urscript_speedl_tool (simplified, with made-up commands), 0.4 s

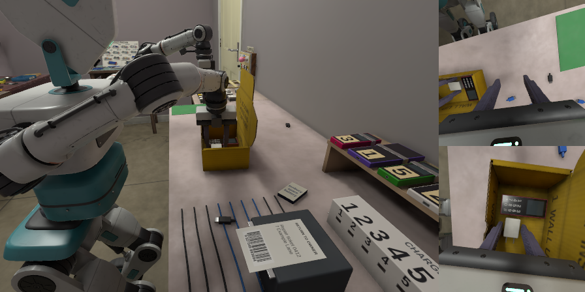R -15 384 727, -1 98 20, 100 0 5, 52. L -65 266 984, 0 100 0, -9 0 100, 65. Camera 405, -1 46 89, 100 1 0

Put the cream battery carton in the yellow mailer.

right: speedl(in_tool([0.022, 0.000, -0.108, 0.00, 0.00, 0.00]), a=5)
right: rq_move(152)
left: speedl(in_tool([0.000, 0.000, 0.000, 0.00, 0.00, 0.00]), a=5)
left: rq_move(125)
